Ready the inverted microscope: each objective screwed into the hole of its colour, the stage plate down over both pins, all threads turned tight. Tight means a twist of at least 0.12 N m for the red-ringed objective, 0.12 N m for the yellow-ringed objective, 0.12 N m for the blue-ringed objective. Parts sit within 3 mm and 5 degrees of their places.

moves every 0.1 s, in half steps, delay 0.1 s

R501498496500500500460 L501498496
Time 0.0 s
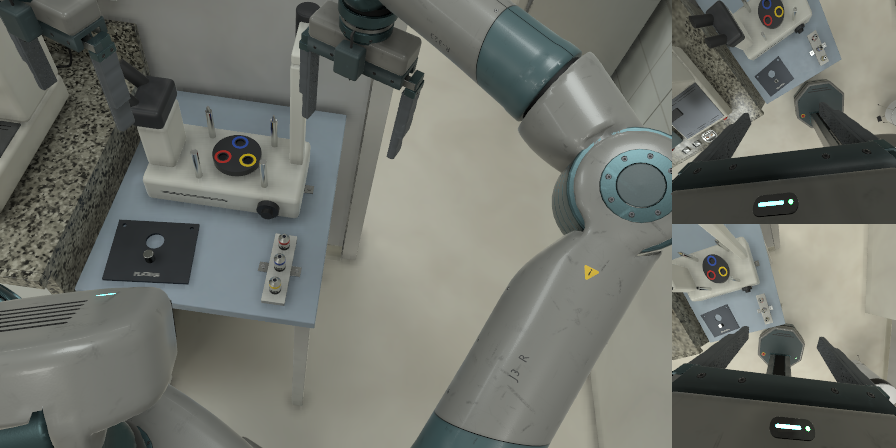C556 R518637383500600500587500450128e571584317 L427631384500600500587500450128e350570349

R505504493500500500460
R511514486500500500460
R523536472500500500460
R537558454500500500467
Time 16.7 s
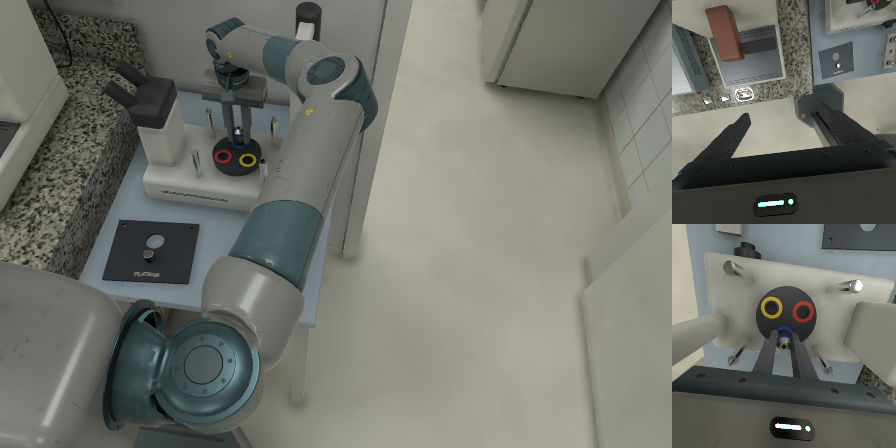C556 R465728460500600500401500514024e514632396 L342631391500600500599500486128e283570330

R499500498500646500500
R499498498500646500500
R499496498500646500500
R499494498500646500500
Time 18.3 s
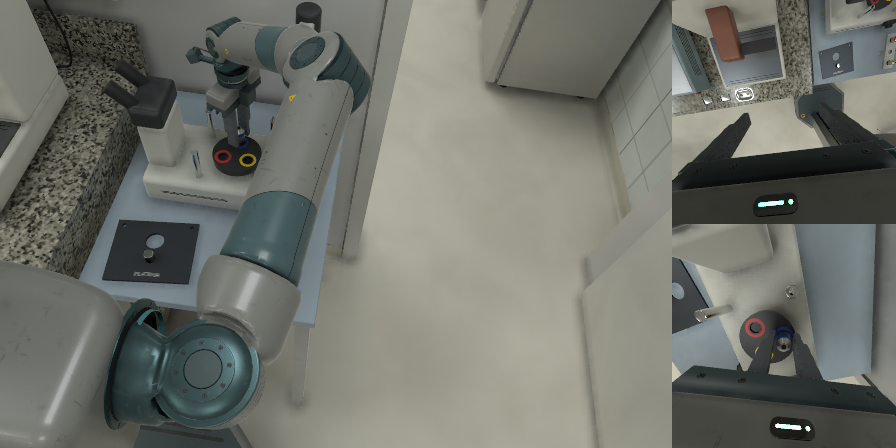C556 R464727460500600500543500590032e509624396 L342631392500600500599500486128e283571330

R505506497500356500500
R505504497500352500500
R503502497500352500500
R501498498502352499500
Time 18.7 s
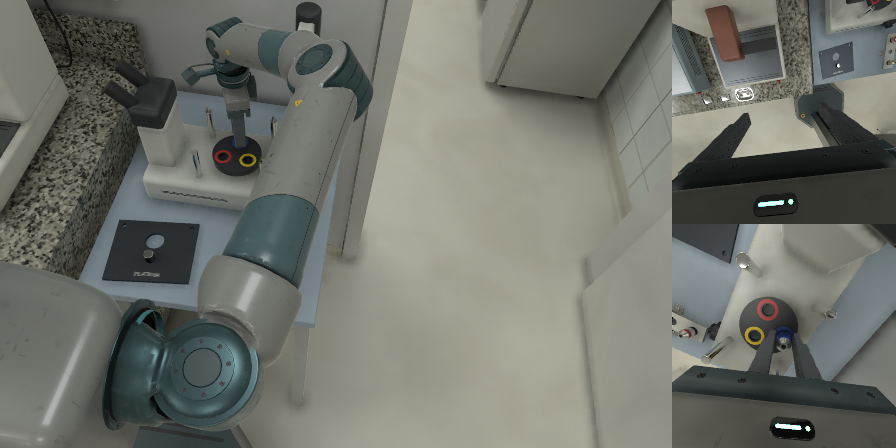C556 R464728460500600500475500597031e511627396 L342631392500600500599500486128e283570330

R501498498502352499500
R501500498500352500500
R501498498500350500500
R501500498500350500500
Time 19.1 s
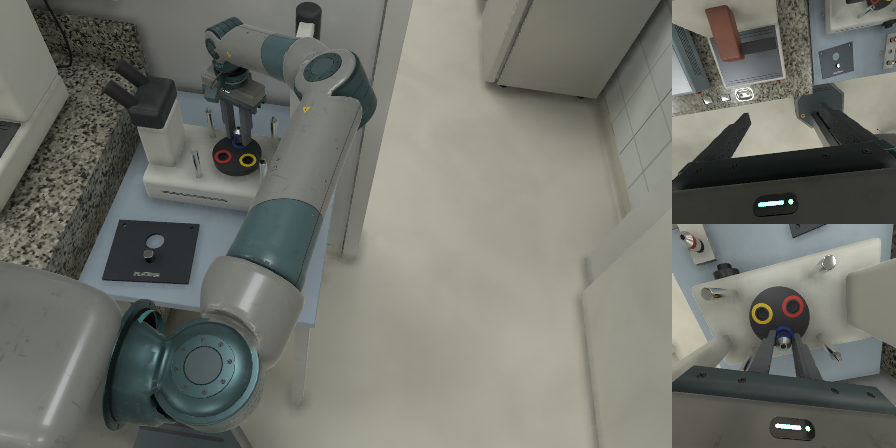C556 R464728460500600500412500547031e513631396 L342631392500600500599500486128e283570330

R501498498500352500500
R501498498500352500500e502516499
R501498498500352500500
R501498498500352500500
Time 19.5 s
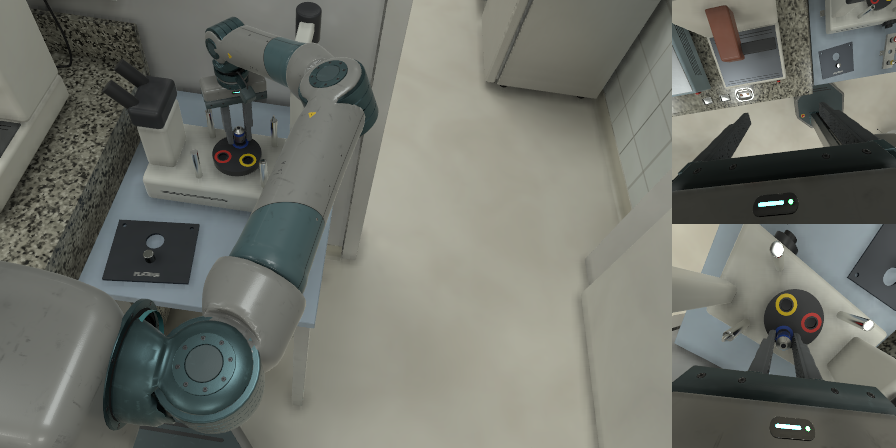C556 R464728460500600500406500466031e514634396 L342631392500600500599500486128e283570330

R501498498500352500500
R501498498500352500500
R503498497500350500500
R501498498500350500500e500510500
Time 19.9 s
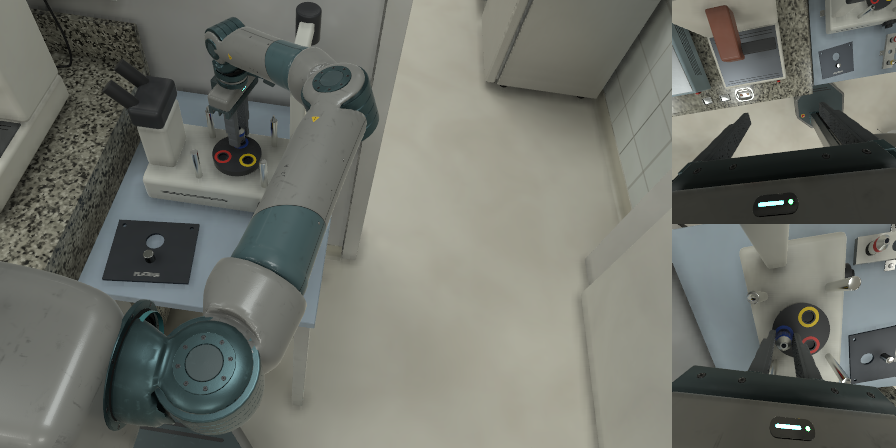C556 R464728460500600500461500408031e515636395 L342631392500600500599500486128e283571330

R501498498500350500500
R501498498500352500500
R501500498500352500500
R501498498500352500500
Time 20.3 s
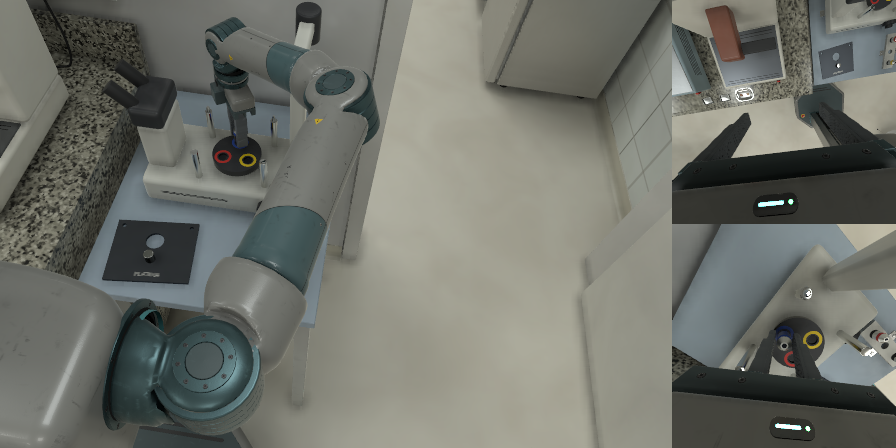C556 R464728460500600500552500414031e516638395 L342631392500600500599500486128e283570330

R501498498500352500500
R501498498500352500500
R501498498500366500469
R501498498500444500500e494502502 Le505498505
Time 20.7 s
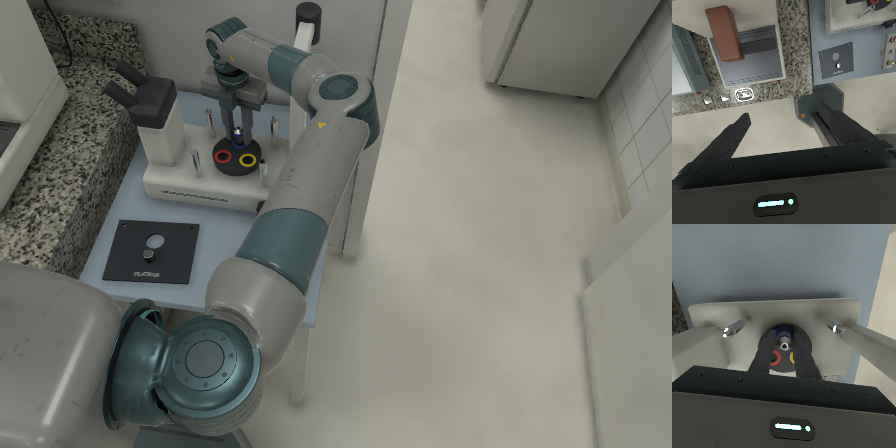C556 R464728460500600500595500470031e517640395 L342631392500600500599500486128e283570330

R499498498500532500500
R499498498500604500500
R499498498500636500500
R499498498500648500500
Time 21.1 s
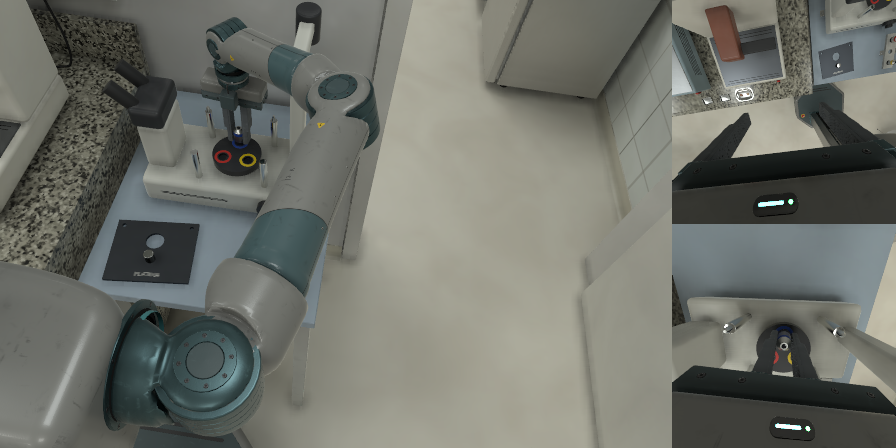C556 R465728460500600500595500468024e516640395 L342631392500600500599500486128e283570330

R501498498500648500500
R501498498500648500500e492492502
R501498498500648500500
R501498498500650500500
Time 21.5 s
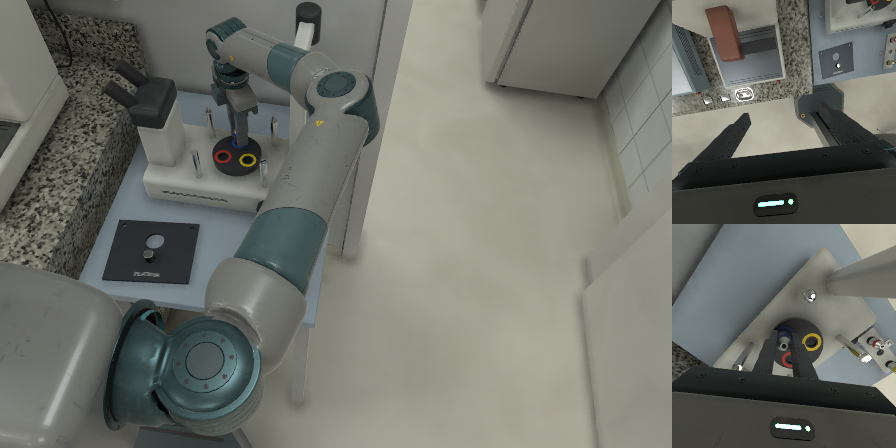C556 R465728460500600500540500408024e516639395 L342631392500600500599500486128e283570330

R501498498501650502500
R499498498501650502500e492488502
R501498498501648502500
R499498498500648500500
